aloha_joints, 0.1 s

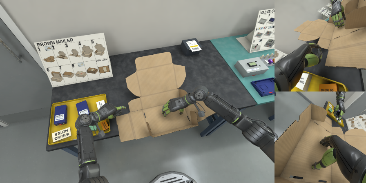R joints 48 19 -49 73 73 -71 -49, 519 -35 17, 0 1 -100, 13 99 1, 85, tips 15 -3 125, 21 96 125, 4 96 125, -12 97 122, -28 97 106. L joints 42 39 -29 53 103 -66 -77, 587 299 31, 18 -31 -93, -50 79 -36, 0, tips 33 -78 95, 29 -110 121, 5 -40 64, -10 -37 59, -22 -38 55. Torso joints 462. Base. Camera 198 252 848, 53 -11 -84, -22 -97 -1
[0.740, 0.680, -0.501, 0.923, 1.800, -1.152, -1.341, 0.00, 0.033, -0.078, 0.095, 0.029, -0.110, 0.121, 0.005, -0.040, 0.064, -0.010, -0.037, 0.059, -0.022, -0.038, 0.055, 0.843, 0.329, -0.861, 1.280, 1.274, -1.240, -0.849, 0.88, 0.015, -0.003, 0.125, 0.021, 0.096, 0.125, 0.004, 0.096, 0.125, -0.012, 0.097, 0.122, -0.028, 0.097, 0.106, 0.462, 0.000, 0.000, 0.000]

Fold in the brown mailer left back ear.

[0.843, 0.549, -0.509, 0.643, 1.766, -1.128, -1.477, 0.00, 0.033, -0.078, 0.095, 0.029, -0.110, 0.121, 0.005, -0.040, 0.064, -0.010, -0.037, 0.059, -0.021, -0.037, 0.055, 0.846, 0.317, -0.880, 1.251, 1.254, -1.245, -0.844, 0.92, 0.015, -0.003, 0.124, 0.021, 0.097, 0.125, 0.001, 0.103, 0.126, -0.012, 0.097, 0.122, -0.028, 0.098, 0.106, 0.462, 0.000, 0.000, 0.000]
